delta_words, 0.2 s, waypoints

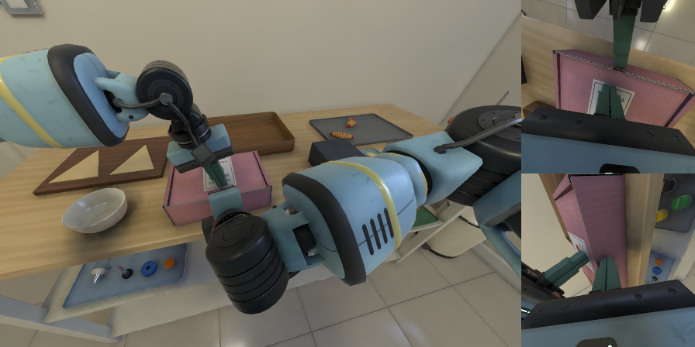R -81 306 239, -32 55 77, 22 84 -50, 0. L -91 279 292, 23 97 8, -94 24 -25, 1. Base. Head 1 41. Camera 366, 0 66 75, 100 0 0

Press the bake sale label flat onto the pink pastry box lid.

R left 1 up 1 away 2 tipaway 0 open 5 L down 4 near 2 tipnear 1 open 5 B500500500
